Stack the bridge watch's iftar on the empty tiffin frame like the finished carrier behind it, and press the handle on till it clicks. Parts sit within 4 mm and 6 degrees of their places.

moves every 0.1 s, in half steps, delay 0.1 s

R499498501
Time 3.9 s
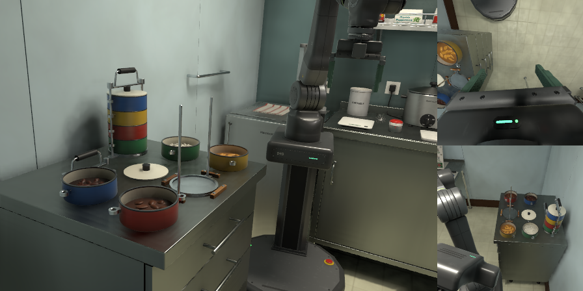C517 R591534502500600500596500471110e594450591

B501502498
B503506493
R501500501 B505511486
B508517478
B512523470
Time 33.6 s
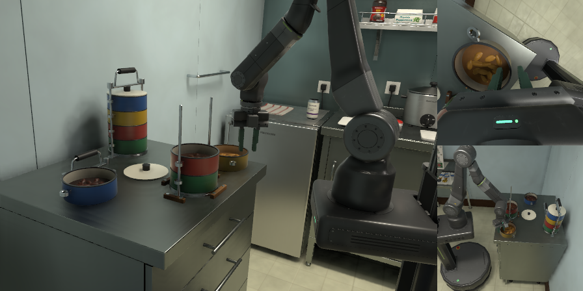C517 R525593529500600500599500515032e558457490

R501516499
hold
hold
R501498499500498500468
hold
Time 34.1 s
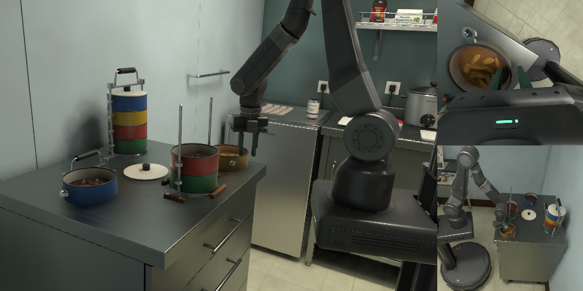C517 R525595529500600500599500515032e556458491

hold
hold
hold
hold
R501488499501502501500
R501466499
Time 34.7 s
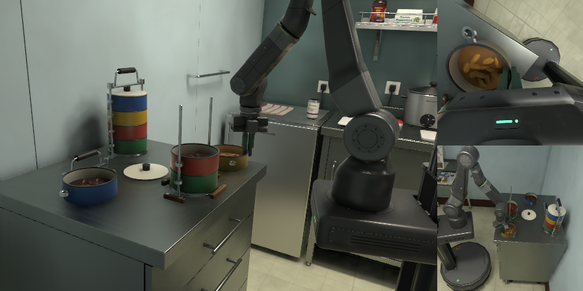C517 R525595529500600500599500515005e557458491

R501436493500506500500
R502410483499514501500
R503396476500522503500
R504394472501526501500
R504394472500528500500
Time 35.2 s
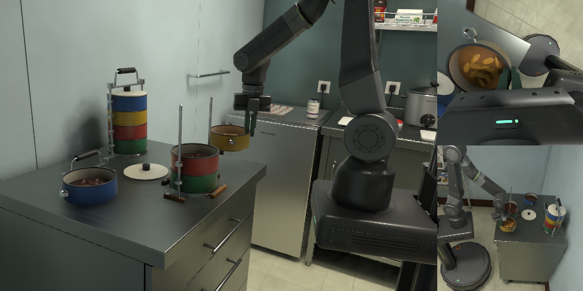C517 R526572525501600500600499500005e575450479

R500396473499530501500
R499396475499532501500
R495396470499532501500
R489398465500530503500
R483402460501528501500
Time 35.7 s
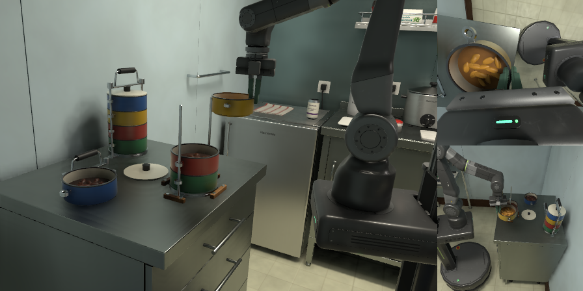C517 R525545517500600500596500472005e594448469

R475410453500526500500
R465422441499522501500
R456438430500516503500
R451454420
R448472414499502501500
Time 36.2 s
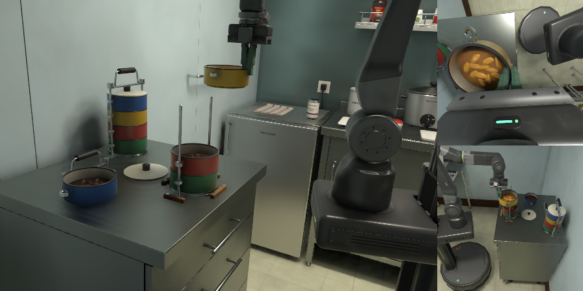C517 R516526501500600501590500456005e600448467

R445490412
R444508410
R445522412
R454530423
R469532445
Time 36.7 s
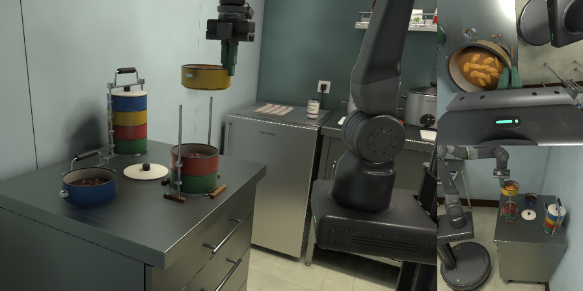C517 R502529478501600500590499456005e591448468

R483528468
R492514488
hold
hold
hold
hold
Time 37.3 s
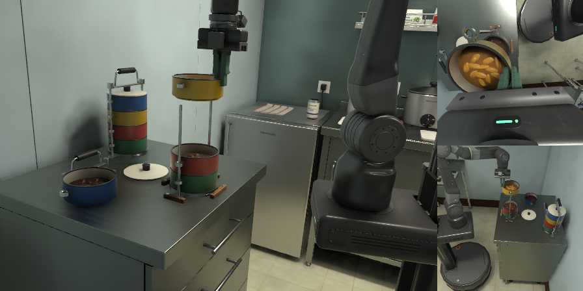C517 R500532474500600499590499456005e588448467

R501498501
R500498503
hold
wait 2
R501518501502500504500
R501540501503502506500
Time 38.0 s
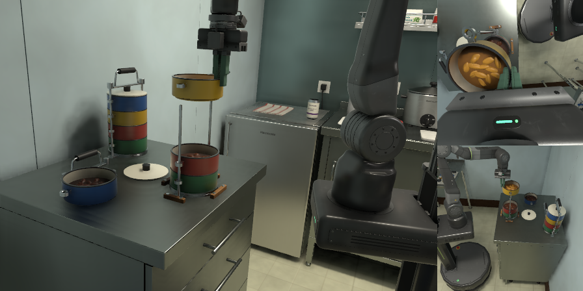C517 R500534474500600500590500456005e588448467

R503544500
R500538500
R500530500
R501528501
R501534501
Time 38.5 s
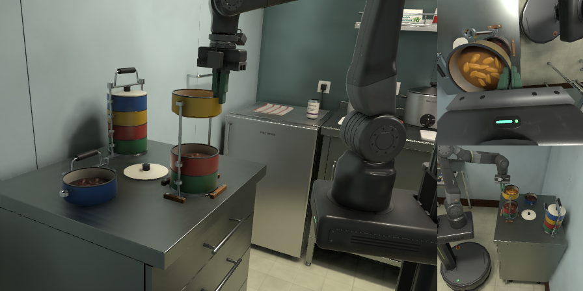C517 R500545474499600501589501455005e585448467

R503548500
R501570501
R501584501
R500576500
R501558499
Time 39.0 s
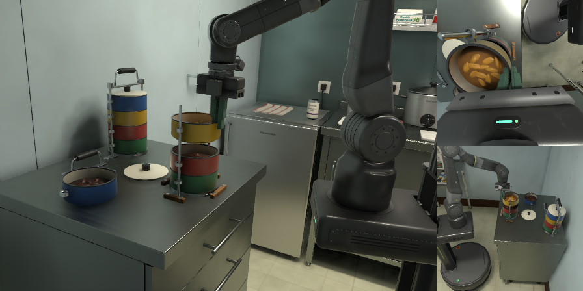C517 R500563474499600500589501455005e574450466

R503538500
R501524501
R501510501
hold
hold
R501498501
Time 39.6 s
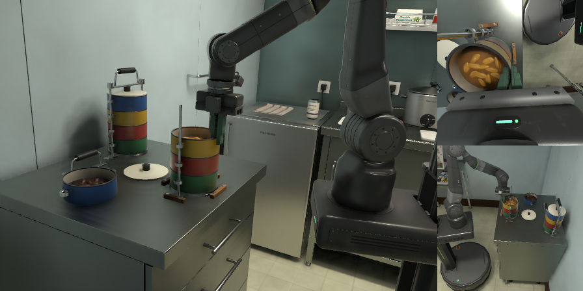C517 R500570474499600500589501455005e570451465

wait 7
R501500501500500500521
hold
hold
hold
hold
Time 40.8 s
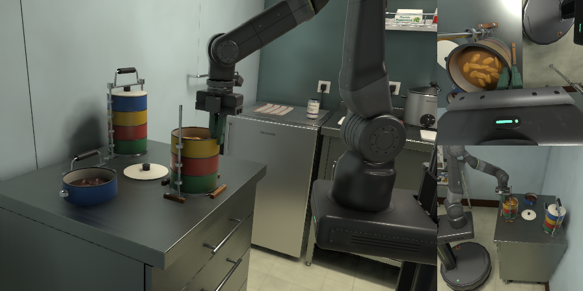C517 R500570474499600500589501455026e570451465

R501498499
R501494499500500500506
R503476500
R499460501
R486458503501500501500
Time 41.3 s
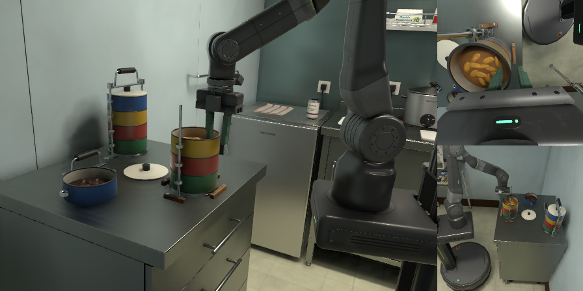C517 R500567474499600500589501455032e573450465

R466464507
R435466511
R409468514
R393478507
R391492497499498499500
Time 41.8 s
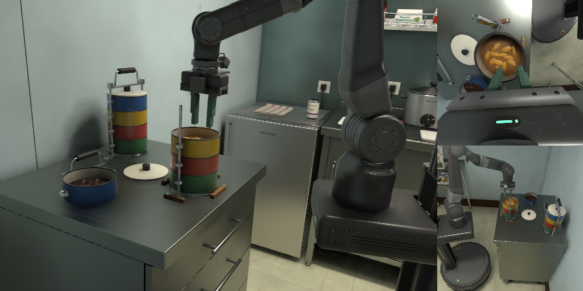C517 R484557476499600501589502455032e562453465

R393510483
R400524470
R409540457500498500500
R420554448
R430564443
